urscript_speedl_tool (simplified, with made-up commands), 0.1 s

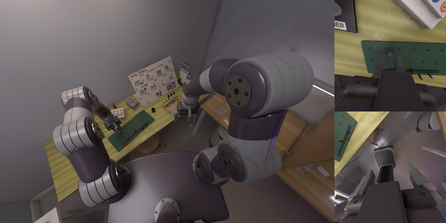R 97 561 322, 0 100 0, 99 0 14, 94. L -367 828 376, 1 100 0, 78 0 62, 27. Base. Camera 1676, 0 84 54, 100 0 0

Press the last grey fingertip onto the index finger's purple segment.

right: speedl(in_tool([0.000, 0.000, 0.000, 0.00, 0.00, 0.00]), a=5)
right: rq_move(0)
left: speedl(in_tool([0.000, 0.000, 0.000, 0.00, 0.00, 0.00]), a=5)
left: rq_move(182)
set_base([0.000, 0.000, 0.00])
